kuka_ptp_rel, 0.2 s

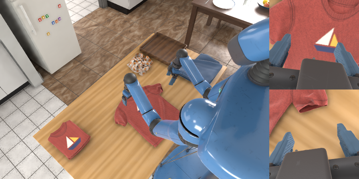R joints 9 14 104 17 -114 -51, 517 -220 106, 8 26 -96, 77 -63 -10, 91. L joints -12 26 90 0 -112 13, 573 114 115, 5 -1 -100, 2 -100 1, 92. Torso joints 703. Base. Camera -9 569 1213, 46 -39 -80, -67 -74 -2

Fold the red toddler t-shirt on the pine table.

R: PTP_REL {A1 -0.12, A2 -0.10, A3 0.26, A4 -0.05, A5 -0.08, A6 0.12}
L: PTP_REL {A1 0.10, A2 -0.22, A3 0.44, A4 0.18, A5 -0.17, A6 -0.18}
SET_base({forward 3.4, left -6.9, turn_left -5.95})
